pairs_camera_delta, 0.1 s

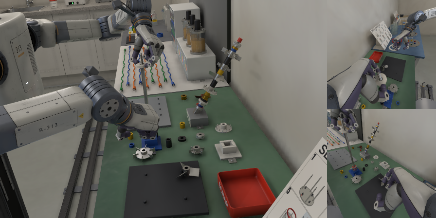R -68 64 829, -14 65 75, 87 -29 41, 21, tips 17 22 106, 17 71 108, 7 44 74, -9 40 66, -22 39 59. L -70 -131 1031, -25 96 11, -70 -26 67, 20, tips 17 -22 106, 17 -71 108, 7 -44 65, -10 -42 58, -21 -41 53. Camera 612, -9 -90 -43

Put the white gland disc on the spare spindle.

R: grip=+1 thumb thumb_x=+0 thumb_y=+0 thumb_z=+0 index index_x=+0 index_y=+0 index_z=+0 middle middle_x=+0 middle_y=+0 middle_z=+0 ring ring_x=+0 ring_y=+0 ring_z=+0 little little_x=+0 little_y=+0 little_z=+0 | L: position x=+1 y=+15 z=+7 rotation rx=+0.0 ry=-0.1 rz=+0.0 grip=-15 thumb thumb_x=+0 thumb_y=-2 thumb_z=-1 index index_x=+1 index_y=+4 index_z=-1 middle middle_x=+0 middle_y=+0 middle_z=+0 ring ring_x=+0 ring_y=+0 ring_z=+0 little little_x=+0 little_y=+0 little_z=+0
